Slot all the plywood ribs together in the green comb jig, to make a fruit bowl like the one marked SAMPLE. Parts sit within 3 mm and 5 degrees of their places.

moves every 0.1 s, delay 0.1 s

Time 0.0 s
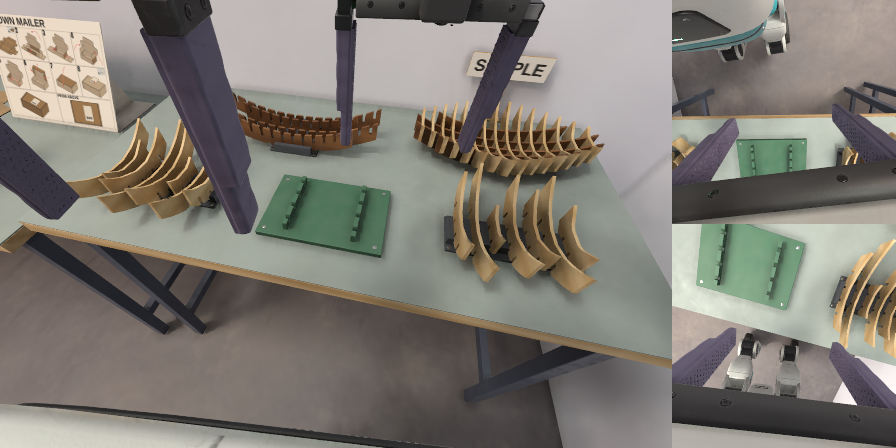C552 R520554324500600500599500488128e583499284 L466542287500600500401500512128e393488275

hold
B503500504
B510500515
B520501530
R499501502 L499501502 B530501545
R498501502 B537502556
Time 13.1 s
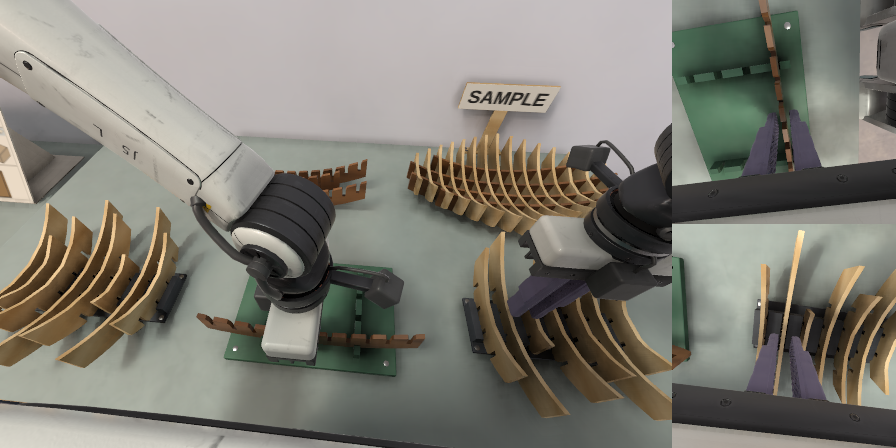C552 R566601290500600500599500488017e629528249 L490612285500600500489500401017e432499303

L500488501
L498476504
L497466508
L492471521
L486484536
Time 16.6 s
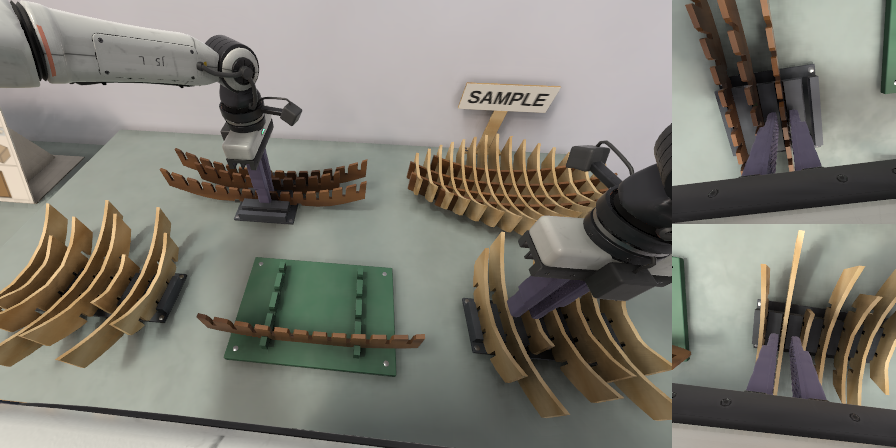C552 R566601290500600500599500488017e629528249 L463613361500600500489500401017e415521308

hold
hold
L500499500
L500492500
L500483500
L500470500
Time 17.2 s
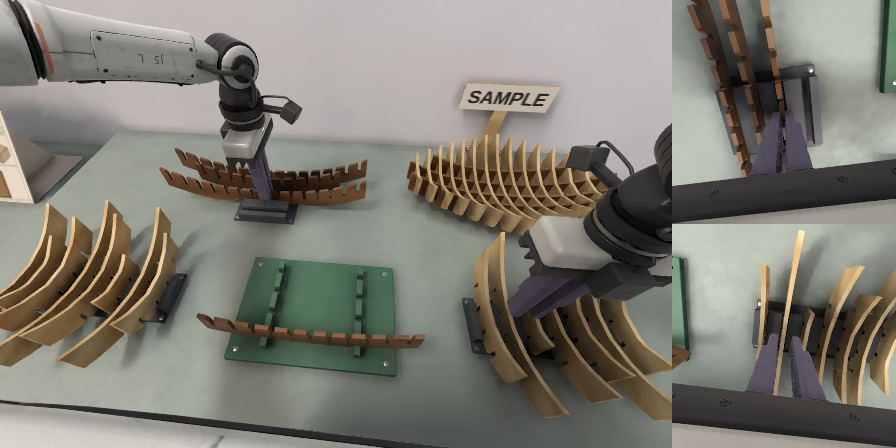C552 R566601290500600500599500488017e629528249 L463612361500600500489500401006e415520308

L501460499
L504457491e497477491
L508462482e496476489
L513475470e493480489
L518489459e492484489
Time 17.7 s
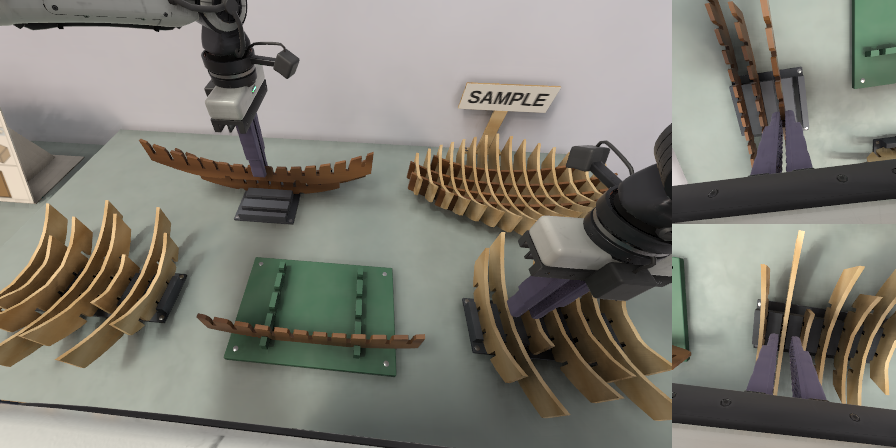C552 R566601290500600500599500488017e629528249 L465592357500600501489501401006e413510304

L520497454e493486490
L521500453e496488492
L521500453e499488493
L521500453
L521500453
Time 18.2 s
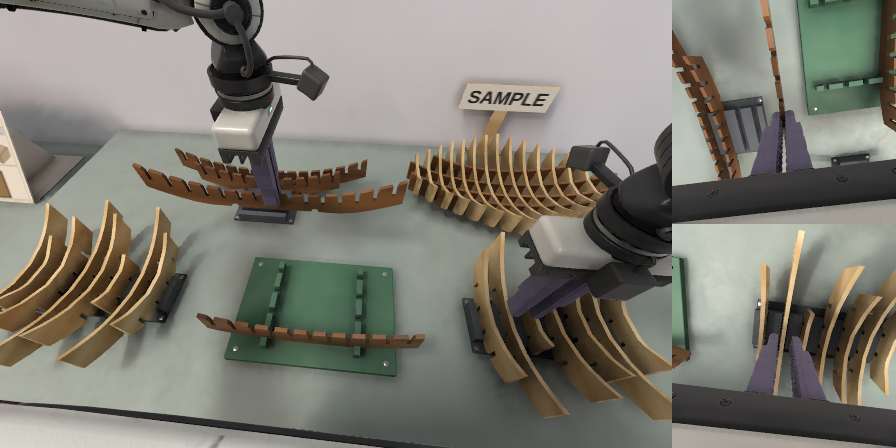C552 R566601290500600500599500488017e629528249 L475589332500600501489501401006e410502299

L521500453
L521500453
L520501454e515486497
L519507456e519488499
L517515461e521494503
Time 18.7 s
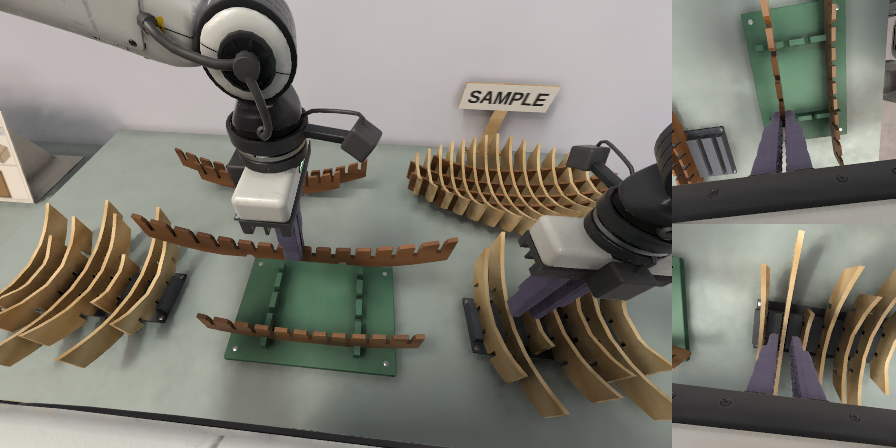C552 R566601290500600500599500488017e629528249 L486589306500600501489501401006e416495297

L512526475e520502508
L506535488e516510512
L502531496e511511510
L500521500e507508506
L500510501e503504503
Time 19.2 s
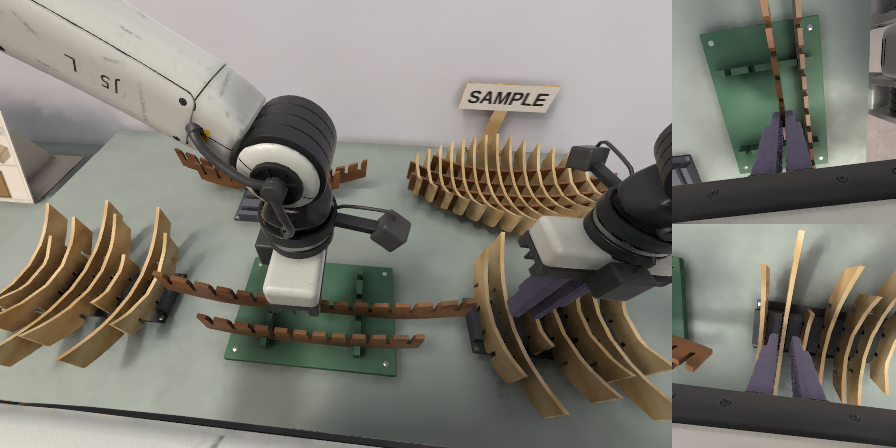C552 R566601290500600500599500488017e629528249 L491603294500600500489500401006e427497301

Le500502502
hold
hold
L500505500
L500511501
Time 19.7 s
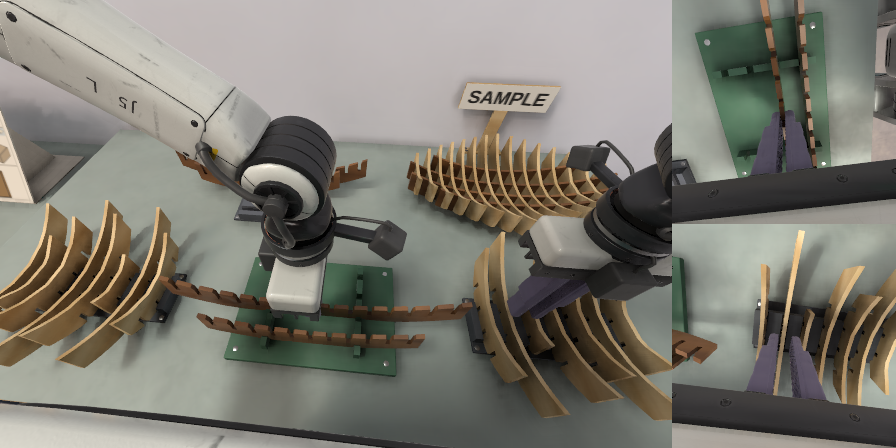C552 R566601290500600500599500488017e629528249 L491606294500600500488500401006e428498302

L500512501
L499511500
L500510500
L500508500
L500504500
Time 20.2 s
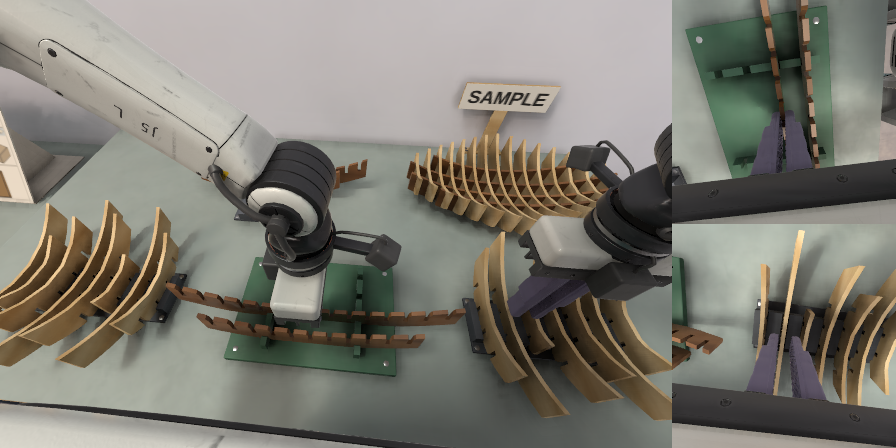C552 R566601290500600500599500488017e629528249 L491612294500600500488500401006e430501304

hold
hold
L500500500
hold
hold
hold
L500500500500500500512
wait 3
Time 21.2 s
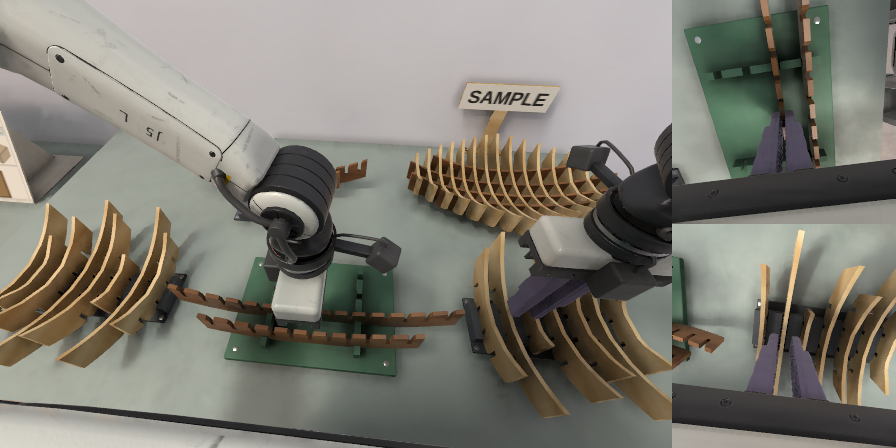C552 R566601290500600500599500488017e629528249 L491612294500600500488500401006e430501304

hold
hold
L500498500
L500492500
L499483501
L498470504
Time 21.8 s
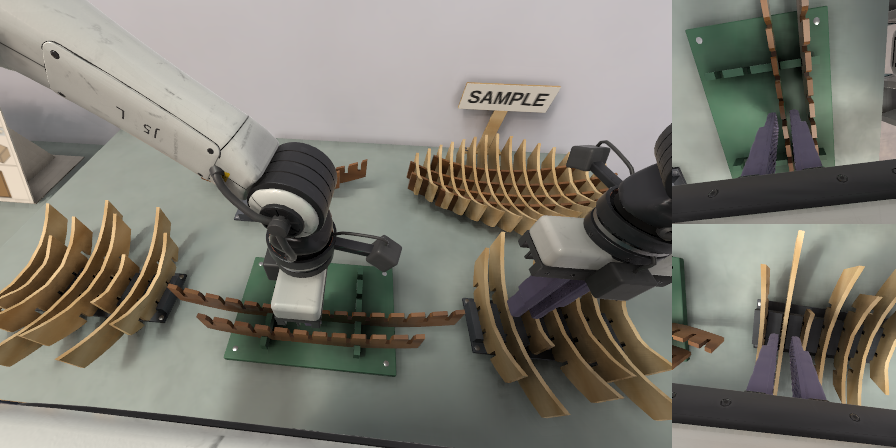C552 R566601290500600500599500488017e629528249 L491611294500600500488500401018e430501303

L495466513
L489475528
L485488541
L483496546500500500500e482509500
L482499546e486509501
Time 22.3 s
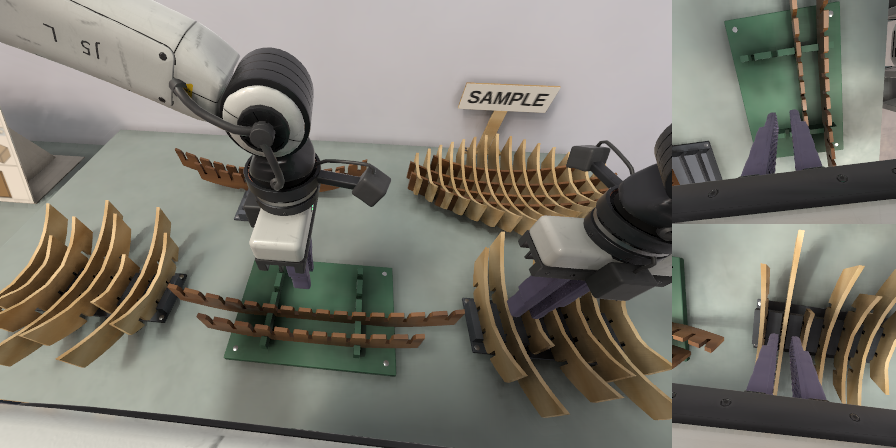C552 R566601290500600500599500488017e629528249 L486598308500600500488500401018e417500300

L482500546e490510502
L483501546
L482501546
L482500546
L483500546
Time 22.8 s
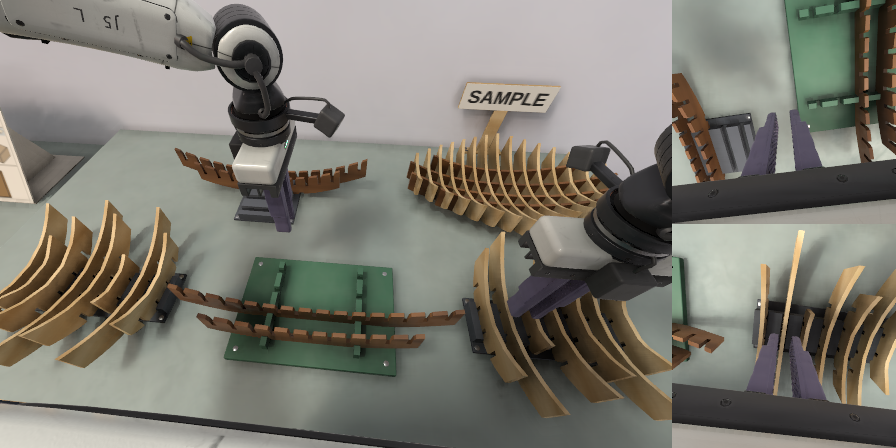C552 R566601290500600500599500488017e629528249 L477598334501600499488500401018e413507302

L483500546
L483500546
L483500545e512511509
L484502543e515511509
L487505537
